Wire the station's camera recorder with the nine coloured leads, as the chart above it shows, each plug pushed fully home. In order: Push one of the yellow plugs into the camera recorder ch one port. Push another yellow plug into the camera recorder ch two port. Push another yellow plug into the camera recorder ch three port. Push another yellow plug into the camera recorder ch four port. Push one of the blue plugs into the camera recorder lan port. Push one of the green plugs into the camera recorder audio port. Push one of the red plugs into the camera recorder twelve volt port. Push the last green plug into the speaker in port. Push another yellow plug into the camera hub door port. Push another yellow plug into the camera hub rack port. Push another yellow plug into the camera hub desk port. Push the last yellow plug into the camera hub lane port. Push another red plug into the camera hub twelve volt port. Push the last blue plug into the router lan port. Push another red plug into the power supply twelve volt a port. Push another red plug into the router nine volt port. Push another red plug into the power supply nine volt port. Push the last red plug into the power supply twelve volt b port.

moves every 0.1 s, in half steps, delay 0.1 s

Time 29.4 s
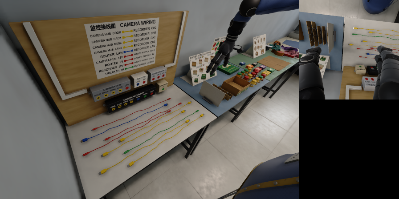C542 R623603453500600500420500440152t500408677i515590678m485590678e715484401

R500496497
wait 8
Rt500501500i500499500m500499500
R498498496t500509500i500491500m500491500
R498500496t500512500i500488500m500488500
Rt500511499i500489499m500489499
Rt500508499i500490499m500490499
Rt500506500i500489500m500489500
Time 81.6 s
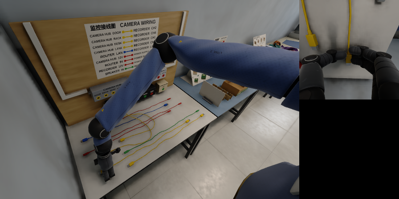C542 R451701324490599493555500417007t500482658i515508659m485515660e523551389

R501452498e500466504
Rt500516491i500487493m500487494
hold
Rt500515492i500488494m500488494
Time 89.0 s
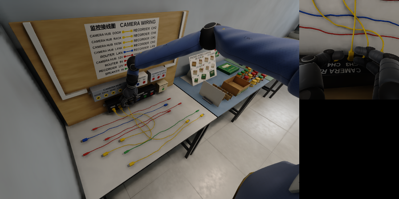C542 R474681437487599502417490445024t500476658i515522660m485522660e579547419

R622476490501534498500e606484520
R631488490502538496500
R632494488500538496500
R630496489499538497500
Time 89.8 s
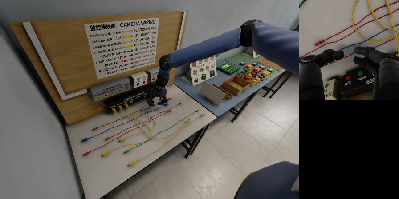C542 R527677434492599510400493494024t500476658i515522660m485522660e627541423

R630498491500538496500
R630500491500538496500
R632500492500538496500e602498473
R631500494500540496500e599494470
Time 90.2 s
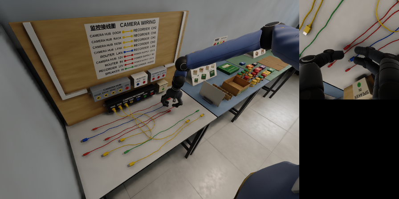C542 R552677433497599511402495519024t500476658i515522660m485522660e650542419

R631502494500540496500
R630504493500538496500
R630504493500538496500
R630506493499538497500
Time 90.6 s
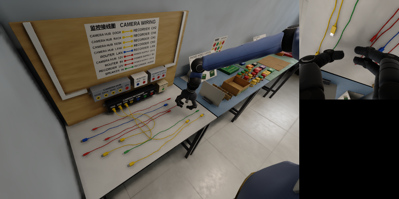C542 R580678432502599511411497546024t500476658i515522660m485522660e672541412

R631508494499538497500
R624514495498536495500
R611520495498534495500
R580528496499526497500
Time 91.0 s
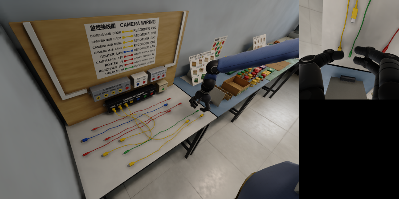C542 R610681431508599509429499570024t500476658i515522660m485522660e691541401

R553530496501516498500
R523518498
hold
R499496497
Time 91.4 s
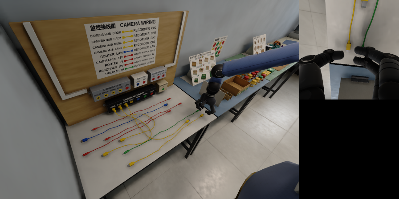C542 R620687431510599508437500577024t500476658i515522660m485522660e697541397

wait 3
R499496497
hold
hold
R498520495500504500500e486502511
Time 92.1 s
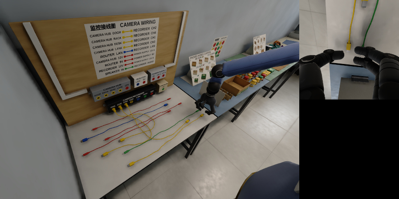C542 R620687431510599508436500577024t500476658i515522660m485522660e697541397

R496544494500506500500
R495558496500508500500
R500558496499506502500
R503546495
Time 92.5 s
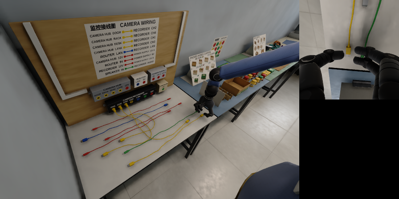C542 R619695431510599507439501580024t500476658i515522660m485522660e692543400

R502528496502502501500
R500512496
hold
hold
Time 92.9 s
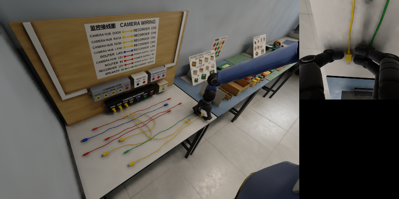C542 R619702430510599507441500581024t500476658i515522660m485522660e690545402

hold
R501500498t500505500i500495500m500495500
R503502499
Ri500495500m500495500
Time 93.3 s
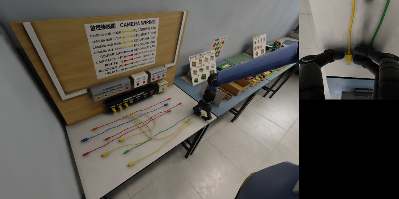C542 R619703431510599507441500581019t500479658i515520660m485520660e690546402

Rt500503500i500495500m500495500
Rt500503500i500495500m500495500
Rt500498500i500495500m500500499
Ri500496500m500501499
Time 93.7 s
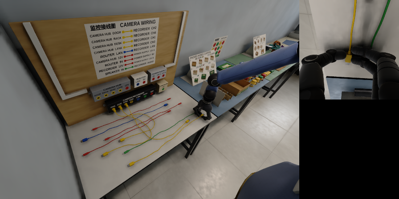C542 R619703431510599507441500581011t500482659i515515660m485516661e690546402

Ri500496500
Ri500496500
R499496497i500496500
Rt500508497i500496498m500495498
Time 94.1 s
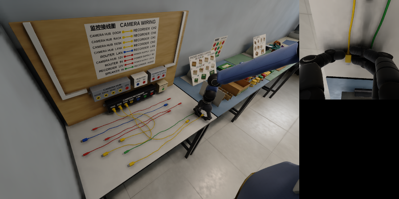C542 R619703431510599507441500581012t500479659i515509660m485517660e690546402

Rt500515493i500492495m500489495
Rt500521488i500487491m500484492
Rt500519489
Rt500519489i500486492m500484492
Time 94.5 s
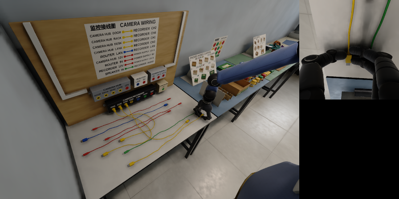C542 R619703431510599507441500581007t500483658i515509659m485515659e690546402

hold
R499488497t500519488i500485492
R499476497
R501452498
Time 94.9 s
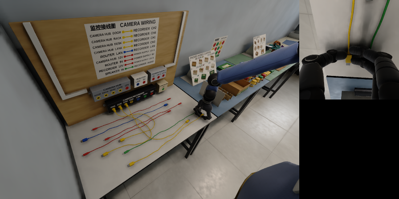C542 R619702431510599507441500581006t500483658i515508659m485515660e690545401

R501436498
R499450497
R499480497
hold
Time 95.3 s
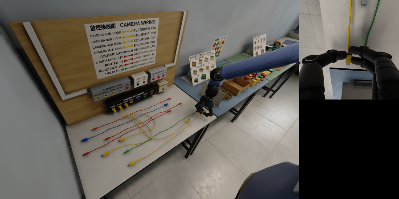C542 R620692430509599507441500581006t500483659i515508659m485515660e695543398

hold
hold
hold
hold
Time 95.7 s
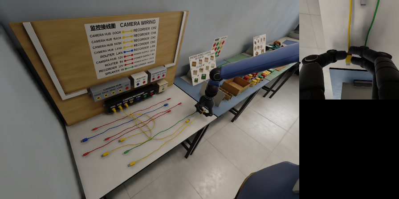C542 R619693431510599507441500581006t500483659i515508659m485515660e694543399

R502496496
hold
hold
hold
R481480498500492500500
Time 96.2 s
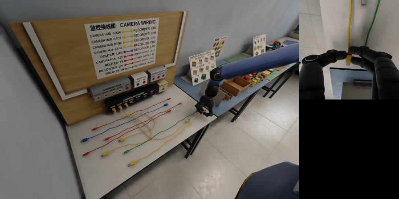C542 R620693431510599507441500581006t500483659i515508659m485515660e695543399

R458466500500484500500e482492514
R421462502501472503500e461494526
R394470503501462503500e434498540
R375478502502456501500
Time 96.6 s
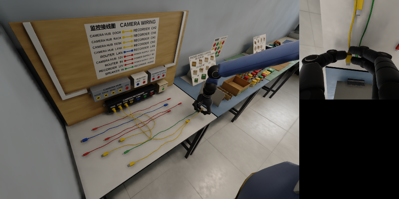C542 R611688431508599509432499573006t500483659i515508659m485515660e691542401

R365482504501454503500
R363486503501452503500
R366488502500452504500
R366490502500452504500e404502538
